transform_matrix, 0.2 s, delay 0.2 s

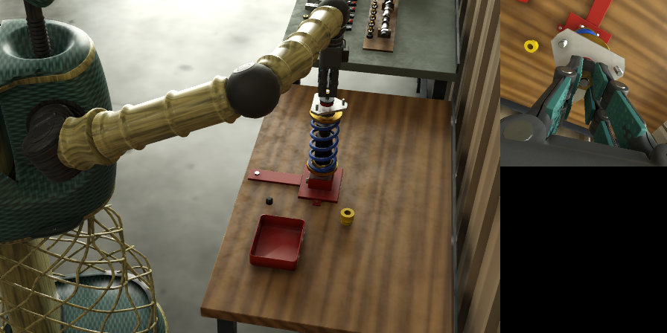R 794 2 349, 0 -1 -100, 21 98 -1, 15. Base. Camera 280 -1698 1490, 13 77 -63, 98 -17 0
matrix: -0.978 0.209 -0.004 0.794 0.209 0.978 -0.006 0.002 0.003 -0.006 -1.000 0.349; gripper: 0.015
base: 0.000 0.000 0.000

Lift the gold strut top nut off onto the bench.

matrix: -0.970 0.244 -0.007 0.793 0.244 0.970 -0.005 0.007 0.005 -0.006 -1.000 0.385; gripper: 0.000
